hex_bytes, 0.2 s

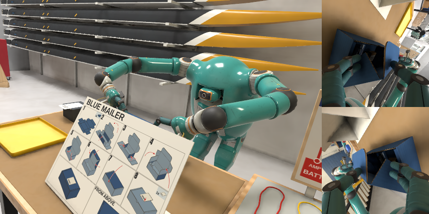R -117 327 853, 59 56 -59, -9 77 63, 64, tips 0 -39 145, 12 42 147, -12 40 147. L 32 330 712, -61 56 56, -64 -77 8, 67, tips 0 43 146, 12 -41 147, -12 -42 146. Base. Camera 465, 3 29 96, 99 -10 0

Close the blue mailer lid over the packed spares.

8428226DD7D27FD7E47E68007E880580080080080080E8008008008008008008007BA800800800800800800800800800800800800
